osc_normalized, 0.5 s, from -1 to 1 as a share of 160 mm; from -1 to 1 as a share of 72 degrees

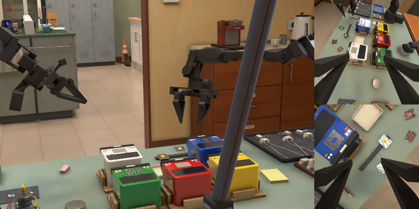R 470 -162 118, -18 20 -96, 77 64 -2, 55. L 351 202 250, -8 -75 -66, -99 0 13, 66. Camera -676 387 494, 91 -35 -25, -36 -93 -2

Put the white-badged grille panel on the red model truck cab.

[0.260, 0.016, -0.162, -0.091, -0.033, -0.439, -0.67, 0.000, 0.000, 0.000, 0.000, 0.000, 0.000, -1.00]
